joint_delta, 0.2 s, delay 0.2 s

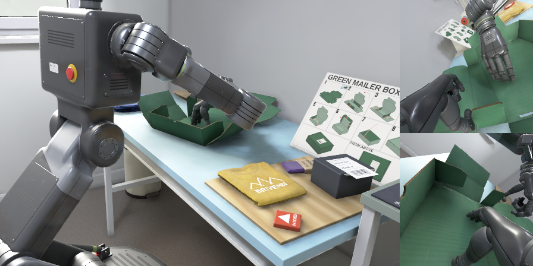R joints 57 29 -69 92 70 -55 -21, 472 -15 775, 2 2 -100, 28 96 3, 96, tips 15 -10 122, 21 106 124, 4 106 125, -13 107 122, -28 104 102. L joints 63 17 -40 54 81 -76 -62, 609 94 843, 3 -14 -99, -20 97 -14, 27, tips 13 -18 106, 16 -76 107, 6 -44 74, -10 -41 66, -21 -39 60. Torso joints 262. Base. Camera -557 -943 1253, 70 63 -34, 68 -73 4

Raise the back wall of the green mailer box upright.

R492493488481492496502500t504501500i500500500m497503501r500501500l500499500 L433576488710522479583501t505500500i500500501m500500499r500500500l500500500 B500500500
